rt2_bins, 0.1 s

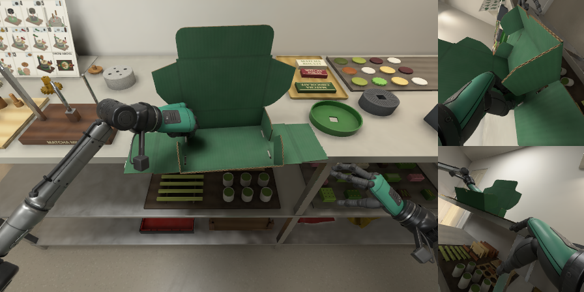R 440 -338 788, 49 69 -53, 46 32 83, 93, tips 15 -8 124, 24 98 127, 6 102 126, -10 40 67, -21 39 59. L 556 90 883, 50 -1 -87, -23 96 -14, 0, tips 11 -39 123, 20 -50 126, 6 -51 124, -10 -43 56, -22 -41 51. Base. Head 0 41. Camera 130 -1 1304, 67 0 -74, 0 -100 0

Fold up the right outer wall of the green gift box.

0 130 136 127 128 128 128 9 128 128 128 128 128 128 128 128 128 128 128 128 128 128 128 128 128 128 128 128 128 255 128 128 128 128 128 128 128 128 128 128 128 128 128 128 128 128 128 128 128 128
